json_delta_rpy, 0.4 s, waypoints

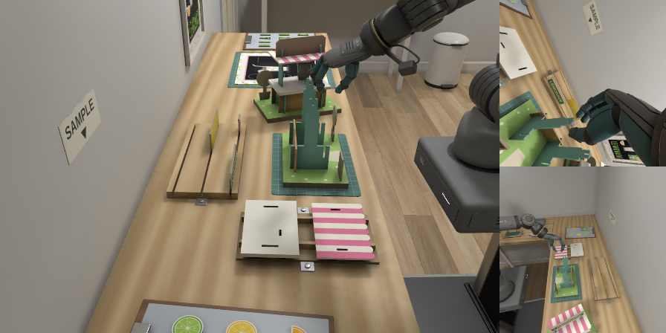R 445 78 1041, 9 -39 -92, 99 -3 11, 19, tips 13 23 105, 18 55 105, 4 56 105. Base. Camera 609 879 1385, 0 -84 -55, -100 1 -1

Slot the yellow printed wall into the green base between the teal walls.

{"arm": {"position": {"x": 135.4, "y": -91.1, "z": -48.5}, "rotation": {"roll": 9.5, "pitch": 2.5, "yaw": -0.3}, "thumb": {"thumb_x": 0.2, "thumb_y": 0.1, "thumb_z": 0.0}, "index": {"index_x": 0.0, "index_y": 0.1, "index_z": 0.0}, "middle": {"middle_x": 0.0, "middle_y": 0.1, "middle_z": 0.0}}, "base": {"forward": 0.1, "left": 0.2, "turn_left": 0.0}}
